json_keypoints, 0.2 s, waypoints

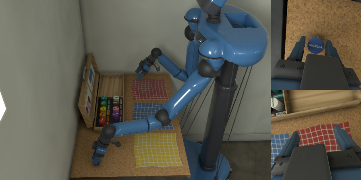R 436 -251 959, 57 0 -82, 0 -100 0, 94. L 695 431 868, 38 0 -93, -1 -100 0, 54. Base. Camera 513 1513 2154, -3 -80 -60, -100 3 1
{"right": {"points": [367.3, -251.1, 1057.4, 435.5, -193.9, 958.8, 435.7, -307.9, 958.7]}, "left": {"points": [649.6, 431.5, 979.5, 694.3, 393.9, 868.3, 694.8, 468.2, 868.2]}, "base": [0.0, 0.0, 0.000]}

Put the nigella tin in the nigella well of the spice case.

{"left": {"points": [649.1, 431.1, 979.1, 694.0, 393.7, 867.9, 694.2, 468.0, 867.8]}}
